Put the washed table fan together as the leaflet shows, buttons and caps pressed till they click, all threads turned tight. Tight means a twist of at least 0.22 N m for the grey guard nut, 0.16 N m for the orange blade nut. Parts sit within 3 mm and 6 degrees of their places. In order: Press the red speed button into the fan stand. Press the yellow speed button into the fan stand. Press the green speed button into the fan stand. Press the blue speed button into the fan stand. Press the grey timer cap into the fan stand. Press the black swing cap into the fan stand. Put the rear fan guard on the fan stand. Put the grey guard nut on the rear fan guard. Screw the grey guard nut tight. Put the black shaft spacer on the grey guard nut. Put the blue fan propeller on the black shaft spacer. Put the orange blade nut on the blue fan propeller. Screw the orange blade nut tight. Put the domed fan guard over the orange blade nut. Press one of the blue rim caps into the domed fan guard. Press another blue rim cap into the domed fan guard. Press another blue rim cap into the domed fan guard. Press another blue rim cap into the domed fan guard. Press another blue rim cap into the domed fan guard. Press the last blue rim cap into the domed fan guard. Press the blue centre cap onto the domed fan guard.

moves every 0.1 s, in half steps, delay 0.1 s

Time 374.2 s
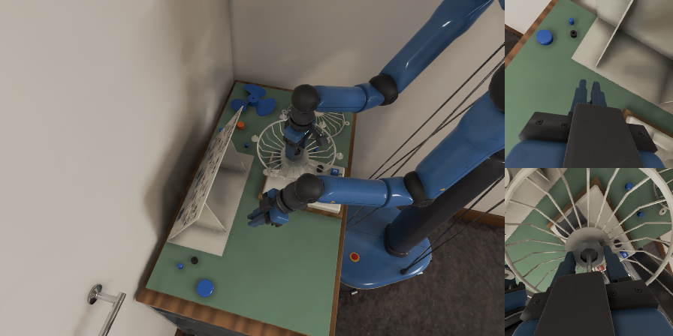C556 R539703400501600501576499565054e607668433 L501720346436576496494500600012e618687354

R498500498498608502500
R498500498498608504500
R498500498500608504500
R498500500500606504500
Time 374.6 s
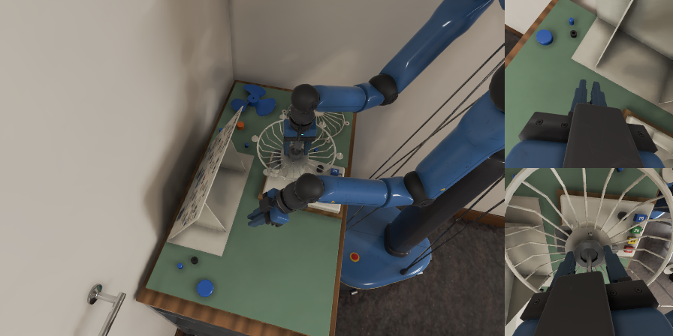C556 R539703400501600500599499488054e607668433 L501720346436576496494500600012e618687354

R498500500500606504500
R498500500500600502510
R498500498502562502508
R498500498502522504500
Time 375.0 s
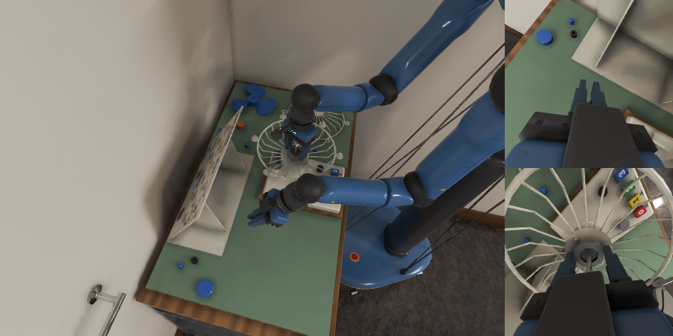C556 R539704400501600500563499422054e607668433 L501719346436576496494500600012e618687354

hold
hold
R500500500
R502500502500492500500
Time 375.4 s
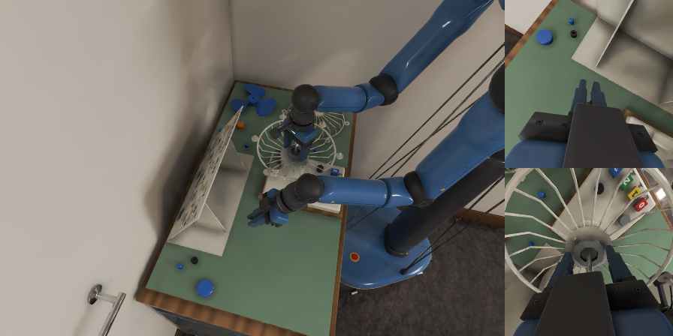C556 R538704400500600500561500421062e607668433 L501720346436576496494500600012e618687354

R502498502500454500500
R500496502500414500500
R500496500500396500500
R500498500500392500500
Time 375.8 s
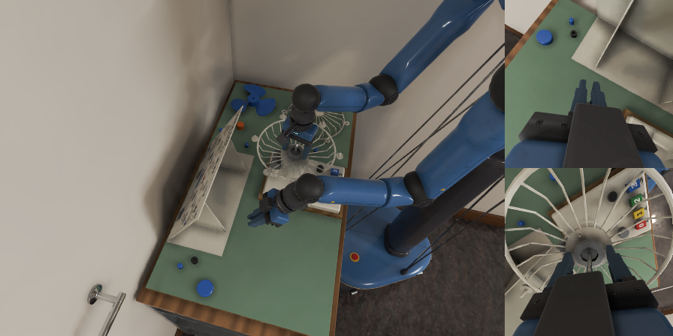C556 R538703400500600500593500464062e607668433 L501720346436576496494500600012e618687354

R502500498500392500500
R502500500500392500500
R500500500500392500500
R500500500500394500500
